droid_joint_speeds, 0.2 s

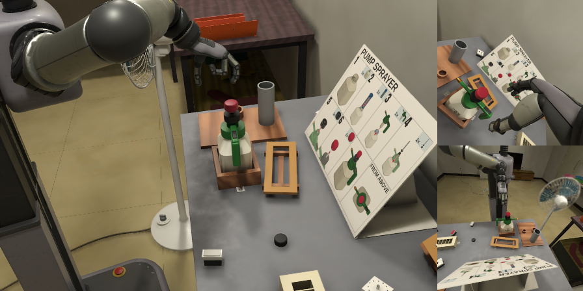R joints 138 56 50 138 -109 -75 96, 418 -137 309, 0 0 -100, 96 -27 0, 66, tips 13 0 105, 20 78 105, 6 79 106, -8 34 55. Torso joints 848. Base. Camera 131 -1023 796, 24 77 -59, 93 -35 -8

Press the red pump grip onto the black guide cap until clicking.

done
